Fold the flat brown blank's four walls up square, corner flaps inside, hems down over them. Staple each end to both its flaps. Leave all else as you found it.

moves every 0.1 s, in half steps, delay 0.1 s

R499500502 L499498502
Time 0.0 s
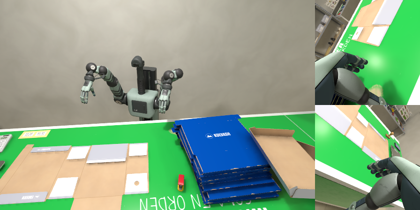C532 R386651518499600500471500404081t513490603i518589604m503590605r489590602e409654589 L506659498500600500529500596081t513510603i518411604m503411605r489410602e517646574

R499498502
R501492504e500494498 L500492502e500494498
R501484504e500486498 L500484502e498486499
R499478504e500478498 L499476504e497478497
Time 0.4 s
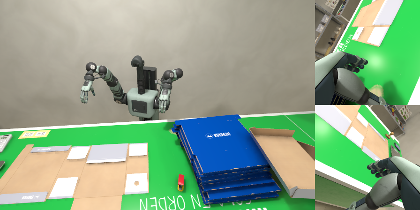C532 R386649518499600500471500404081t513490603i518589604m503590605r489590602e409652589 L506657498500600500529500596081t513510603i518411604m503411605r489410602e518644574

R499472502e500474498 L499472504e497472497
R499466502e500466498 L499466502e497466497
R499460502e500462498 L499458502e501462498
R499452502e497462497 L499452502e507462494
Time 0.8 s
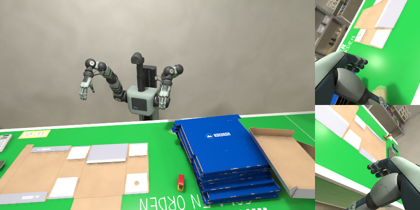C532 R386642517499600500471500404081t513490603i518589604m503590605r489590602e409645589 L506650498500600500529500596081t513510603i518411604m503411605r489410602e518637574

R499446504e494466493 L500446502e514464490
R499452504e496464493 L500450502e510464491
R500458502e499462494 L500456502e503462495
R500460502e499462496 L499458502e499460496
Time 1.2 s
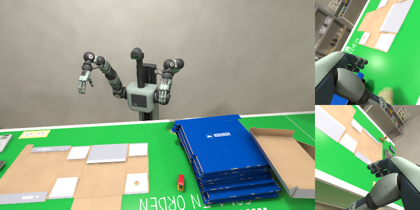C532 R386632518499600500471500404081t513490603i518589604m503590605r489590602e408638588 L506640498500600500529500596081t513510603i518411604m503411605r489410602e520630574

R499460502e500460498 L499458502e498460499
R499458502e498460499 L499458504e498460499
R499456504e497462497 L499458504e499462496
R499460504e500462498 L499460502e499462496
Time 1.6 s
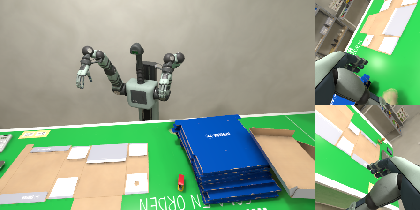C532 R386622518499600500471500404081t513490603i518589604m503590605r489590602e408627588 L506630498500600500529500596081t513510603i518411604m503411605r489410602e520619574

R499460502e500462498 L499458502e501462496
R499460502e500462498 L499458502e499460496
R499458504e499462496 L499458502e501460496
R501458504e499462496 L499458504e500460498
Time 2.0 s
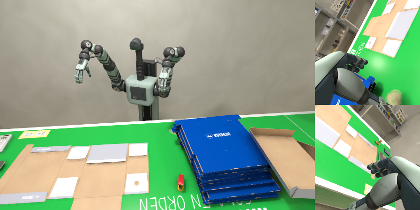C532 R386614517499600500471500404081t513490603i518589604m503590605r489590602e408620588 L506622498500600500529500596081t513510603i518411604m503411605r489410602e520612574

R499460502e500462498 L501460504e498460499
R499462502e500460498 L501460504e498460499
R499458504e500462498 L499456502e501462496
R499458504e500462498 L499456502e501462496
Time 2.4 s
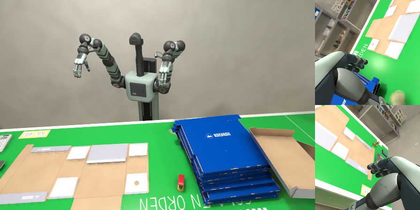C532 R386605517499600500471500404081t513490603i518589604m503590605r489590602e408611588 L506613498500600500529500596081t513510603i518411604m503411605r489410602e519603574

R499460504e500462498 L499460502e497460497
R499458504e499462496 L499458504e499460496
R499460504e500460498 L499458504e497460497
R499460502e500460498 L499458502e499460496
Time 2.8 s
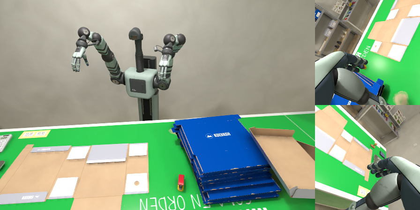C532 R386595518499600500471500404081t513490603i518589604m503590605r489590602e408600588 L506603498500600500529500596081t513510603i518411604m503411605r489410602e520592574

R500456502e497462497 L499456502e501460496
R499460504e499462496 L499460502e499460496
R499460504e500460498 L499460504e497460497
R499460504e500460498 L499458504e500460498
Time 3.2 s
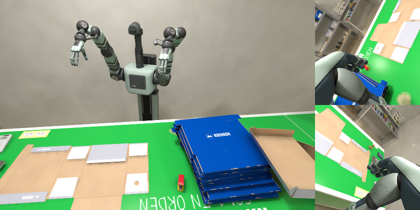C532 R386587517499600500471500404081t513490603i518589604m503590605r489590602e408593588 L506595498500600500529500596081t513510603i518411604m503411605r489410602e520585574

R499460504e500460498 L499458504e500460498
R499458504e497462497 L499456504e501460496
R499456504e497462497 L499456502e501462496
R499458502e499462496 L499458502e499462496
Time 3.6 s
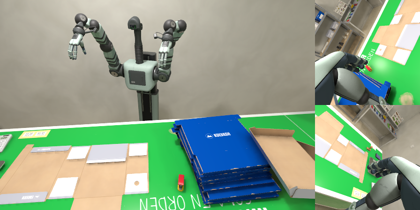C532 R386578518499600500471500404081t513490603i518589604m503590605r489590602e408584588 L506585498500600500529500596081t513510603i518411604m503411605r489410602e520575574

R499458502e499462496 L499458502e499460496
R499460504e500460498 L499458504e497460497
R499460504e500460498 L499458504e499460496
R501460504e500460498 L499460504e497460497
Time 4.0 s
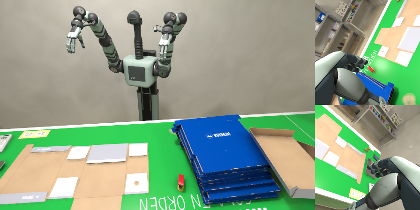C532 R386568517499600500471500404081t513490603i518589604m503590605r489590602e408574588 L506576498500600500529500596081t513510603i518411604m503411605r489410602e520566574

R499464504e502460500 L499464502e492458500
R499472504e502460501 L499472502e484458502
R499480504e502472500 L499478504e488470501
R499486504e500486498 L499486504e497486497
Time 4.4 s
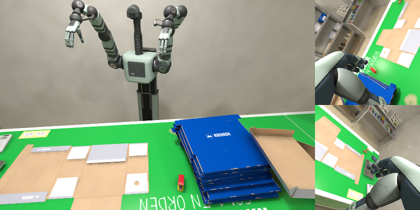C532 R386561517499600500471500404081t513490603i518589604m503590605r489590602e409565589 L506569498500600500529500596081t513510603i518411604m503411605r489410602e518557574

L499492504e501496496
Le501500496
R499498504
hold
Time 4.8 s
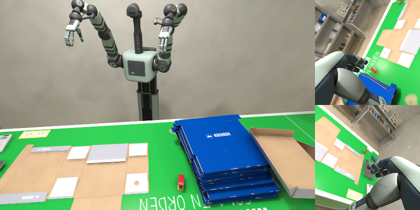C532 R386560517499600500471500404081t513490603i518589604m503590605r489590602e409563589 L506568498500600500529500596081t513510603i518411604m503411605r489410602e517554574

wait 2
L497500503
L491502498501500504500
L483506490502502510500
L473512482501502514500e504506491
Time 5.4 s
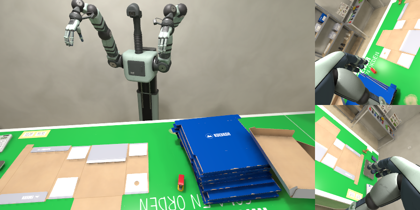C532 R386560517499600500471500404081t513490603i518589604m503590605r489590602e409563589 L505568498499600501529500596081t513510603i518411604m503411605r489410602e517555574

L463518476503502520500e503504493
L454520472505502523500e505506486
L448524469506502527500e508506480
L439530467507502531500e508510480
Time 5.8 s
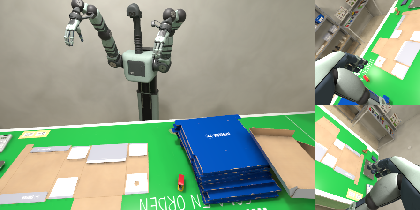C532 R386560517499600500471500404081t513490603i518589604m503590605r489590602e409563589 L497572492485599504530501595081t513510603i518411604m503411605r489410602e518556572

L432538465510500533500e509512477
L425542468512498532500e509512477
L422548473514498532500e509512477
L419556480517496529500e512514474
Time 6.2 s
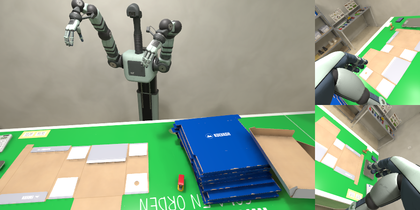C532 R386560517499600500471500404081t513490603i518589604m503590605r489590602e409563589 L482581484462592512530500595081t513510603i518411604m503411605r489410602e520558568

L423562487516494525500e515514476
L433570495515492521500e519516477
L443578503514490517500e523518476
L456586512512490509500e527522475
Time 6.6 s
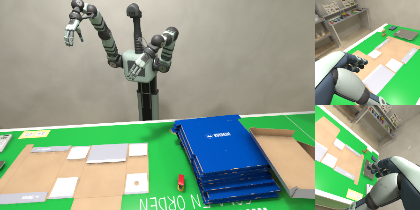C532 R386560517499600500471500404081t513490603i518589604m503590605r489590602e409563589 L465595480445581521527493596081t513510603i518411604m503410605r489410602e524561563

L472594519510490500500e531524476
L488598527506490492500e536524477
L502596536501492485500e537526481
L515592546497496478500e537526483
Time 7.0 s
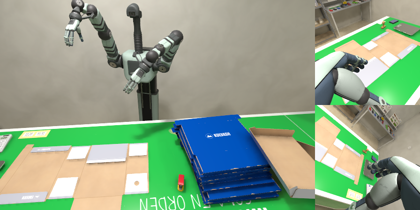C532 R386560517499600500471500404081t513490603i518589604m503590605r489590602e409563589 L458616484442578524520486597081t513510603i518411604m503410605r489410602e532566559

L525584552493500471500e536528485
L535572551490502467500e534526486
L541562550488506466500e530526489
L544550547486510466500e529524491
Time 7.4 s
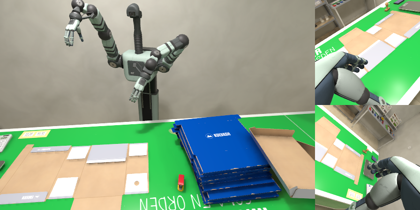C532 R386560517499600500471500404081t513490603i518589604m503590605r489590602e409563589 L464635494459589519517487598081t513510603i518411604m503411605r489410602e541571556

L546538540484510467500e525524492
L547526534484510469500e521520495
L544518529485510473500e518516496
L536512522486510477500e514514497
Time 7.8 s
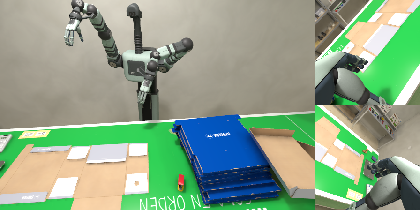C532 R386560517499600500471500404081t513490603i518589604m503590605r489590602e409563589 L475644502483598509523495597081t513510603i518411604m503410605r489410602e547577555

L528508516489508480500e509512496
L522504513492506485500e505510497
L514500509496502491500e503504497
L505500505497500495500
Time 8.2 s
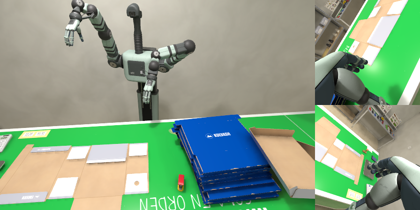C532 R386560517499600500471500404081t513490603i518589604m503590605r489590602e409563589 L483646506498600501529499596081t513510603i518411604m503410605r489410602e551579555

hold
hold
L499498502
hold
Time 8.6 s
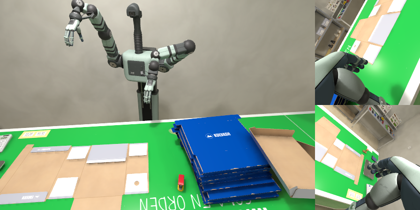C532 R386560517499600500471500404081t513490603i518589604m503590605r489590602e409563589 L484646506500600500529500596081t513510603i518411604m503410605r489410602e550579555

hold
L499496504
hold
L497496505
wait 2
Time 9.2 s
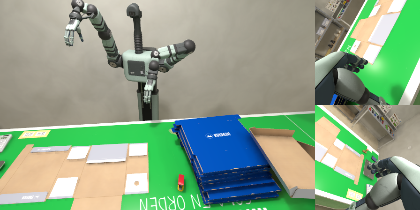C532 R386560517499600500471500404081t513490603i518589604m503590605r489590602e409563589 L484646506500600500529500596081t513510603i518411604m503410605r489410602e550579555

hold
R497504503500502498500
R488512501501504496500
R479524499503506493500e485502499
R472536494504508491500e481500505 L499500502
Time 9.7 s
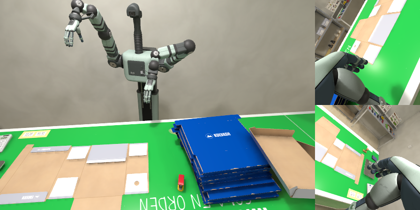C532 R385561517500600501470501405081t513490603i518589604m503590605r489590602e408563589 L484646506500600500529500596081t513510603i518411604m503410605r489410602e550579555

R468548493507512486500e475498506
R464560494509514486500e470498505
R462572497509514486500e465500508
R464584496509514488500e459502510
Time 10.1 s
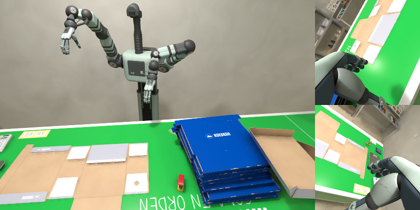C532 R378574515511599506461510408081t513490603i518589604m503590605r489590602e401562592 L484646506500600500529500596081t513510603i518411604m503410605r489410602e550579555

R465594500512514489500e455502511
R468602505512514491500e451504510
R476608510513512493500e449508512
R483610516512508497500e447510512
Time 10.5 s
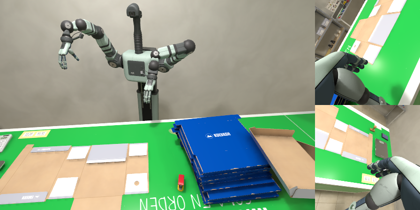C532 R372593515520597513454520414081t513490603i518589604m503590605r489590602e393562594 L484646506500600500529500596081t513510603i518411604m503411605r489410602e550579555

R493608522510502500500
R501604529509500502500
R508598533505498505500e444518517
R515588536502494508500e443522518
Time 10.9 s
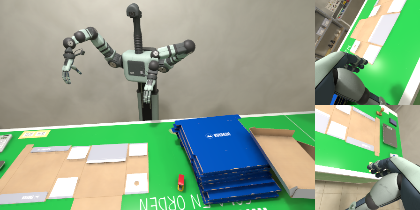C532 R370617519521596520452528417081t513490603i518589604m503590605r489590602e381564599 L483646506500600500529500596081t513510603i518411604m503410605r489410602e550579555

R519580537498490509500e446524517
R521568536496488509500e451526518
R523556536492488510500e453526519
R524546533488486509500e458526520
